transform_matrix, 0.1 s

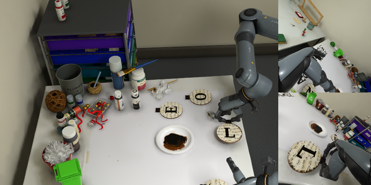R 412 -83 39, -1 0 -100, 98 -21 -1, 8, tips 17 28 109, 25 60 110, 6 45 65, -13 42 58. L 494 319 233, 56 -78 -28, -69 -63 36, 96, tips 17 13 122, 29 -106 124, 6 -107 125, -18 -107 121. Camera 602 1113 1351, 9 -72 -69, -100 -5 -8
right matrix: 0.211 0.977 -0.006 0.412 0.977 -0.211 0.004 -0.083 0.003 -0.007 -1.000 0.039; gripper: 0.008; thumb: 0.017 0.028 0.109; index: 0.025 0.060 0.110; middle: 0.006 0.045 0.065; ring: -0.013 0.042 0.058
left matrix: 0.452 -0.690 0.565 0.494 0.009 -0.630 -0.777 0.319 0.892 0.357 -0.278 0.233; gripper: 0.096; thumb: 0.017 0.013 0.122; index: 0.029 -0.106 0.124; middle: 0.006 -0.107 0.125; ring: -0.018 -0.107 0.121

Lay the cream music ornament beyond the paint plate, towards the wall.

right matrix: 0.211 0.977 -0.005 0.429 0.977 -0.211 0.005 -0.083 0.004 -0.006 -1.000 0.043; gripper: 0.000; thumb: 0.020 0.042 0.102; index: 0.024 0.047 0.101; middle: 0.006 0.045 0.064
left matrix: 0.452 -0.690 0.565 0.494 0.009 -0.630 -0.777 0.318 0.892 0.357 -0.279 0.233
